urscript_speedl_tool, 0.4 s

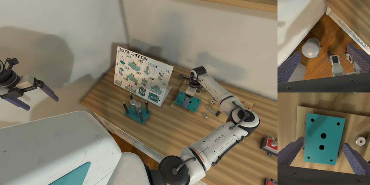R 250 833 471, 0 100 0, 54 0 84, 109. L -523 542 322, 0 100 0, 95 0 30, 128. Base. Camera 890, -8 84 54, 100 10 0

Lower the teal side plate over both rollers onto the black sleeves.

speedl(in_tool([0.000, -0.001, 0.005, 0.00, 0.00, 0.00]), a=5) # right
rq_move(7) # right
speedl(in_tool([0.000, 0.000, 0.000, 0.00, 0.00, 0.00]), a=5) # left
rq_move(0) # left
set_base([0.000, 0.000, 0.000])
